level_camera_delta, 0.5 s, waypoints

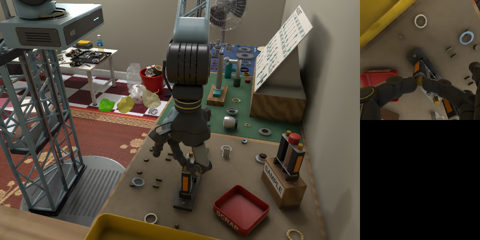R 19 477 522, 0 100 0, -59 0 81, 7, tips 0 -17 158, 30 98 175, 0 14 160, -30 97 175. Base. Camera 1359, 0 54 84, 100 0 0

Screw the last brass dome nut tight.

R500500499500405500505t500497500i500518488m500503500r500520488 B500500500
